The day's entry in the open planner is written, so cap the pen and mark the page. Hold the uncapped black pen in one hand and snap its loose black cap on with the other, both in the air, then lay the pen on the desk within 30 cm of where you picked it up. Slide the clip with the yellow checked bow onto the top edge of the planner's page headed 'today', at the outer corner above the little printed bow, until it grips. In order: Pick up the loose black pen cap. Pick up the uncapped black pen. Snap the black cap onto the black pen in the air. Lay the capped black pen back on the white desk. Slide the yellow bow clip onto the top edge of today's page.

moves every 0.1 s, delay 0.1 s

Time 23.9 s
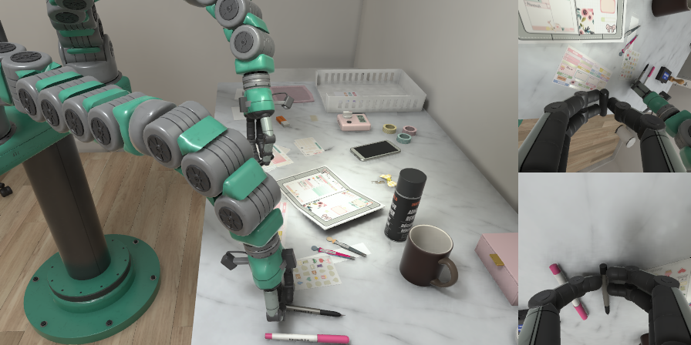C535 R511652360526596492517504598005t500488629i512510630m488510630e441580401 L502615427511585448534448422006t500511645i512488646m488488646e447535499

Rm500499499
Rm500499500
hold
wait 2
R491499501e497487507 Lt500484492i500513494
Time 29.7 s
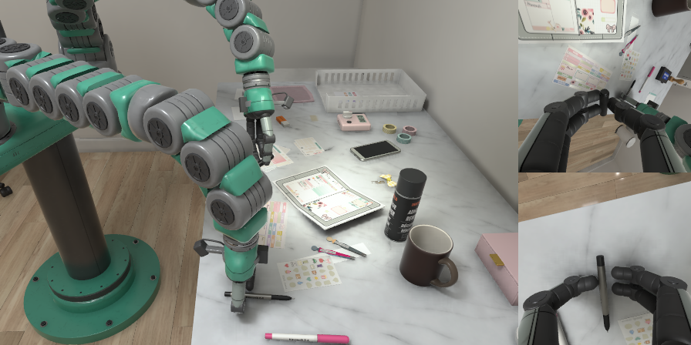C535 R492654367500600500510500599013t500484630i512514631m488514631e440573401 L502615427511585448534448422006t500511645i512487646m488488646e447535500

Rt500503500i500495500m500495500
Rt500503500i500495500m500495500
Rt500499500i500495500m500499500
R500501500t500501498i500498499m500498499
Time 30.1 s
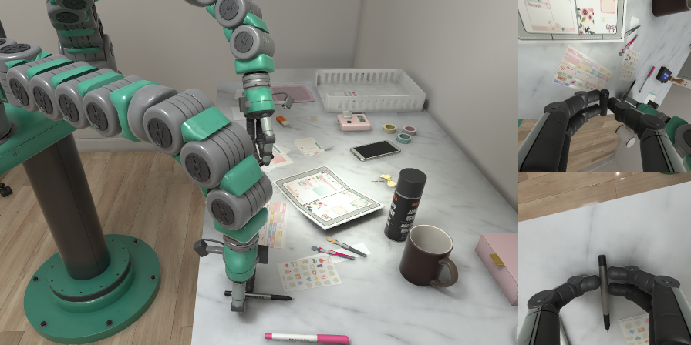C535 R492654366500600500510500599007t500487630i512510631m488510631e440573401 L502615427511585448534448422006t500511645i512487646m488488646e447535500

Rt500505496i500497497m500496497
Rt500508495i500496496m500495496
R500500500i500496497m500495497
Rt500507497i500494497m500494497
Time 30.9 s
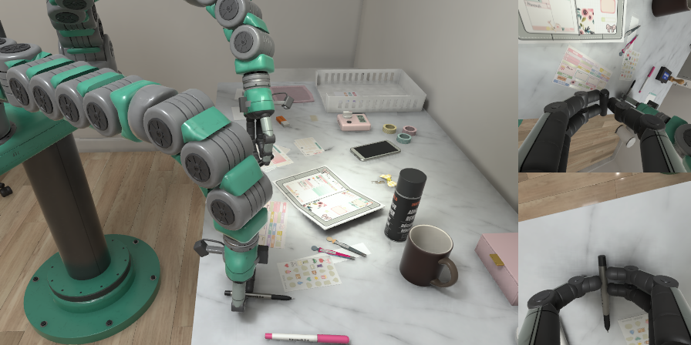C535 R492654367500600500510500599004t500488628i512509630m488510630e440570402 L502615427511585448534448422006t500511645i512487646m488488646e447535500

R488468510t500516489i500486491e491458510
R485465513t500516489i500485491m500485491e488455511
R485467518502497500500e485455508
R484472520504492499500e482459504
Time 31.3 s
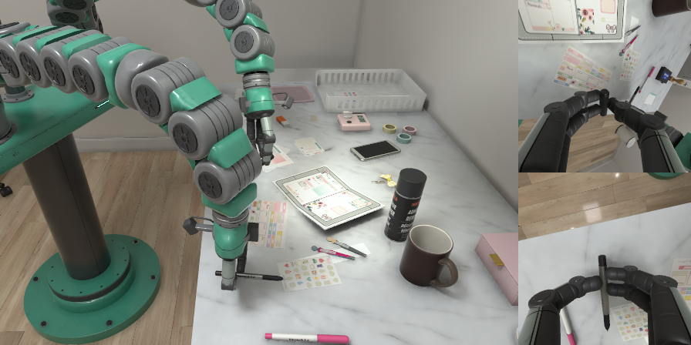C535 R486641371501600500510500600003t500489628i512508630m488509630e434550405 L502615427510585448534448422006t500511645i512487646m488488646e447535499

R484480524506488498500
R484486525506486498500 L500500500
R484490526507485498500
R485490528508485497500
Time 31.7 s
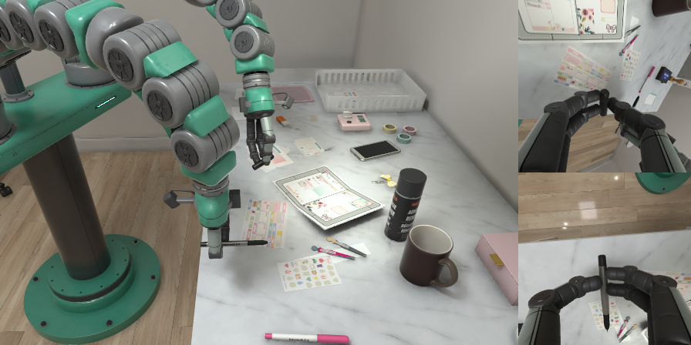C535 R479632382503600508491493599002t500489628i512508630m488508630e426536406 L502615427511585448534448422006t500511645i512487646m488488646e447535500

R485492528508485498500
R485491528507484497500
R485492528507484497500
R485491527507485498500
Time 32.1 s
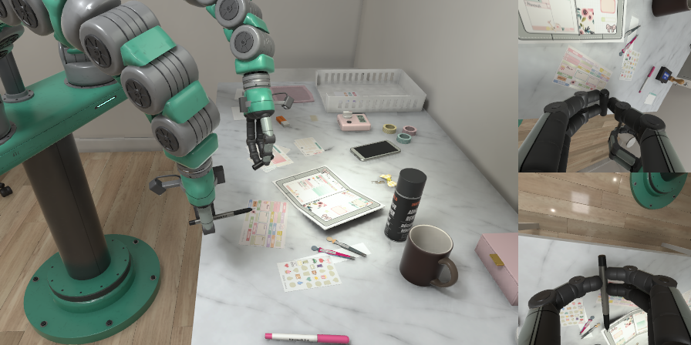C535 R473629393504598518471484594002t500489628i512508630m488508630e421531407 L502615427511585448534448422006t500511645i512487646m488488646e447535499

R488492526507486498500
R493493524507487498500
R501494520505491499500
R511495515
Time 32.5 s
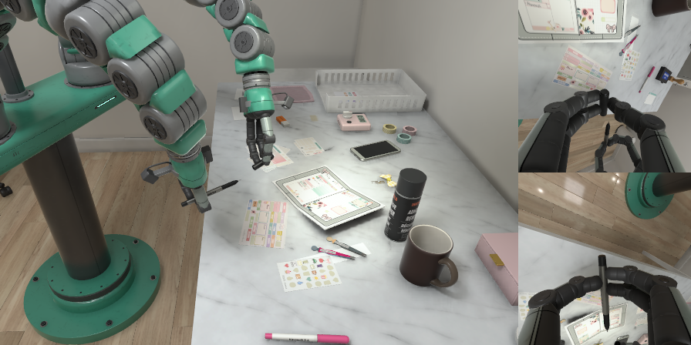C535 R468626405503596528451477584002t500489628i512508630m488508630e416526408 L502615427511585448534448422006t500511645i512487646m488488646e447535500

R512497509
hold
R501500500
hold
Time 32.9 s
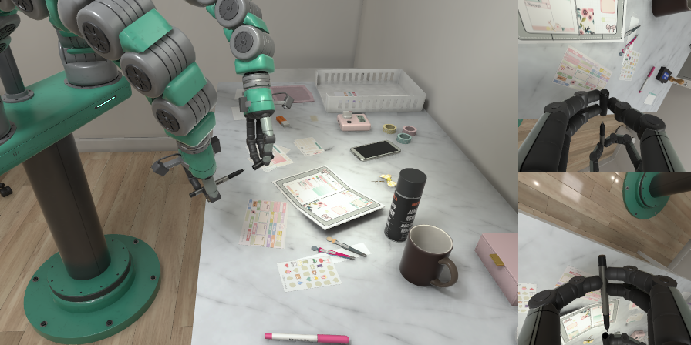C535 R471624409503595530448476582002t500489628i512508630m488508630e419527410 L502615427511585448534448422006t500511645i512487646m488488646e447535500

hold
L498501500499502503500
L496501499497503506500t500482491i500515494m500515493
L495501498497503506500t500481491
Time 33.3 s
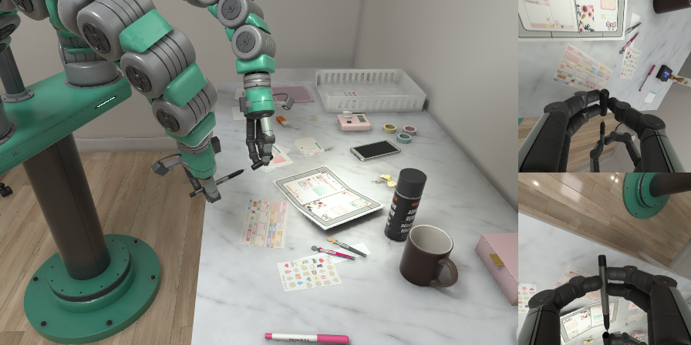C535 R471624409503595530448476582002t500489628i512508630m488508630e419527410 L501615427507584447534448422006t500511645i512487646m488488646e447536499

L494500497497503505500
L491501496
L489502494
L488502493
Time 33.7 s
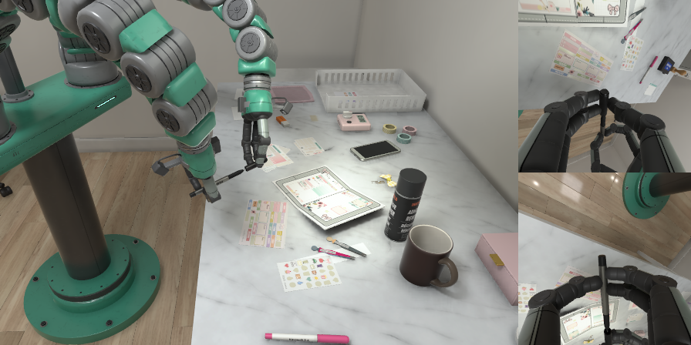C535 R471624409503595530448476582002t500489628i512508630m488508630e419527410 L497616425501583444535447423006t500511645i512487646m488488646e448538499

L488502493
L487503493
L487503493
L489501494
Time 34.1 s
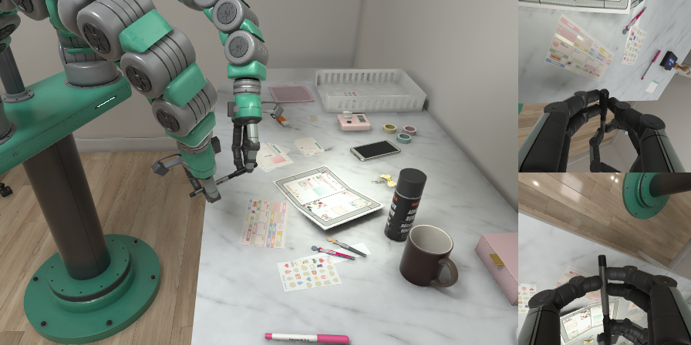C535 R471624409502595530448476582002t500489628i512508630m488509630e419527410 L492617421501583444535447423006t500511645i512487646m488488646e446536499

L492500495
L493501496
L493501496
R500500500 L493502496
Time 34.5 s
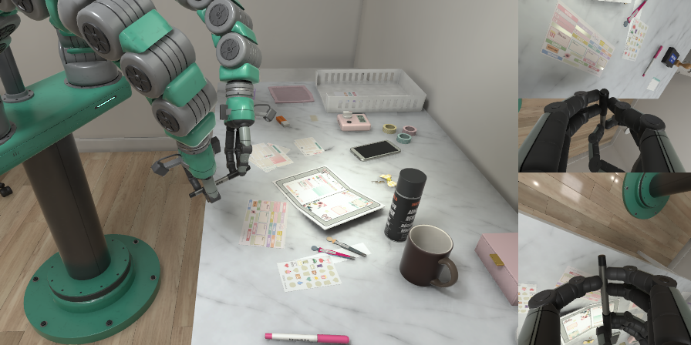C535 R471624409502595530448476582002t500489628i512508630m488509630e419527410 L489617420501583444535447423006t500511645i512487646m488488646e445535499

L492502496
L493502497
hold
L496502497500501501500
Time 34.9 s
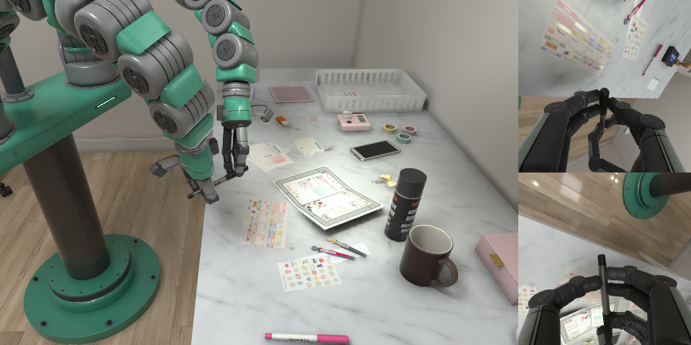C535 R470624409503595530448476582002t500489628i512508630m488509630e418527410 L488617419501583444535447423006t500511645i512487646m488488646e445535499

hold
L495502498
hold
Rt500516490 L493502496
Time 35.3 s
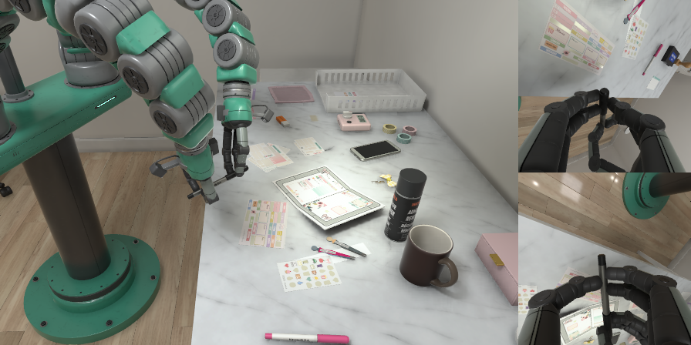C535 R470624409503595530448476582002t500489628i512508630m488509630e418527410 L488617419501582443535447423006t500511645i512487646m488488646e445535499

L491503495
Li500516493
Lm500512496
hold
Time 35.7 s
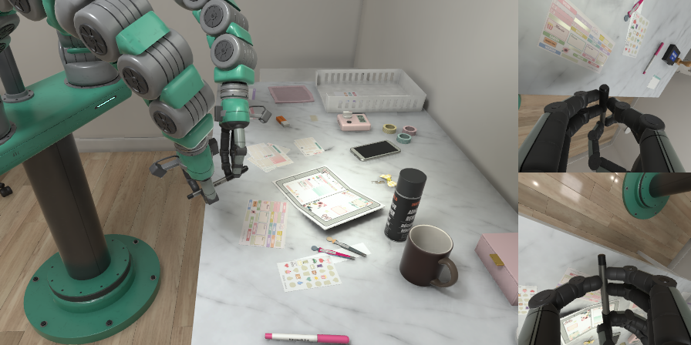C535 R470625409503595530448476582002t500489629i512508630m488509630e418527410 L487618419501582443535447423005t500510645i512487647m488490645e445535499

hold
L494503497
L492503496i500518492m500512495
L493503496
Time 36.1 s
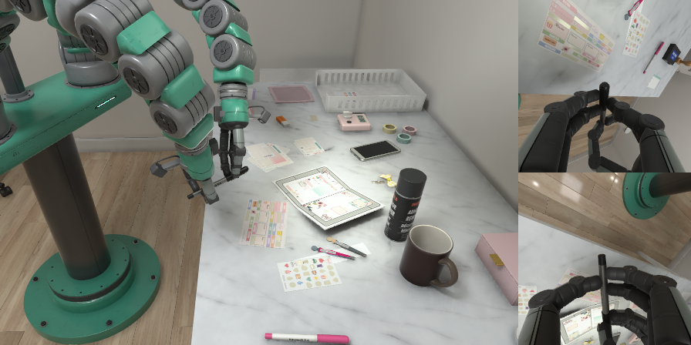C535 R471625409502595530448476582003t500489629i512508630m488508630e418527410 L486618418501582443535447423004t500510645i512487647m488490645e445534499

Li500513494
Lt500492496i500508497m500503499
Lt500496498i500505498m500501500
Lt500499500i500503499m500499501
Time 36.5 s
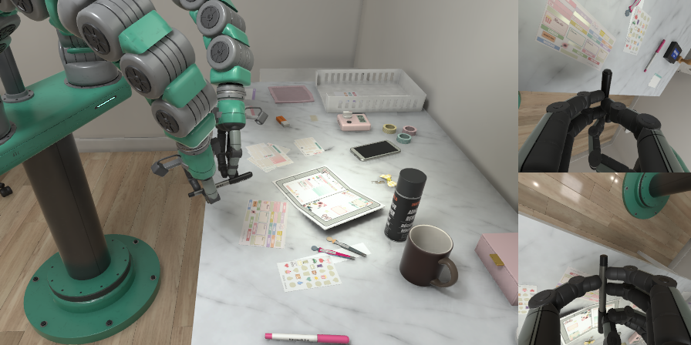C535 R471624409502595530449476582003t500488630i512509630m488507631e419527410 L484618418500582443535447423000t500503642i512492645m488496644e444534499

Lt500503501i500499500m500495501
Lt500512502i500493501m500489502
Lt500517503i500488502m500485503
Lt500516502i500488502m500488502
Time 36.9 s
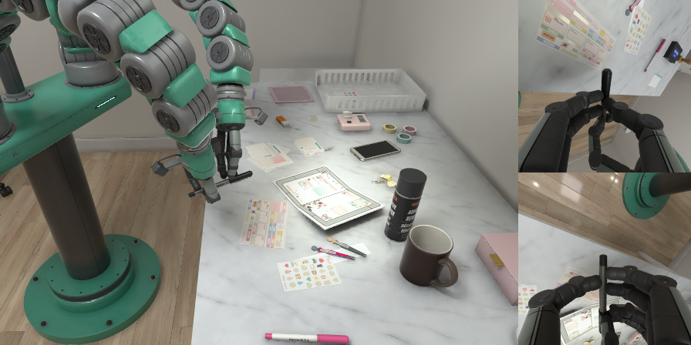C535 R471624409502595530449476582003t500488630i512508630m488507631e419527410 L484618417500583444535447423004t500509644i512488645m488489645e444534498

Li500491501
Li500496500
Lt500501500i500499500
L501500500
L503499502
